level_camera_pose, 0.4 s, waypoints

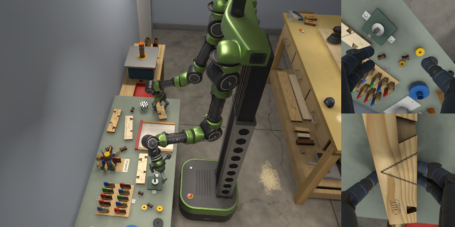R -65 1557 1517, -2 100 -1, -98 -2 -21, 49, tips 0 -34 145, 12 32 147, -12 32 147. L -53 1372 821, 0 100 0, 57 0 -82, 71, tips 0 45 146, 12 -44 147, -12 -44 147. Base. Camera 1575, 1 73 68, 100 -1 0
R484889629498600499402498479049t500500500i500500500m500500500 L487843455500600500557500418071t500500500i500500500m500500500 B500500500

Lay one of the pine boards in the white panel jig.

R482872625487599501409489459034t500518496i500485497m500485497 L477848469473596492578517440071t500500499
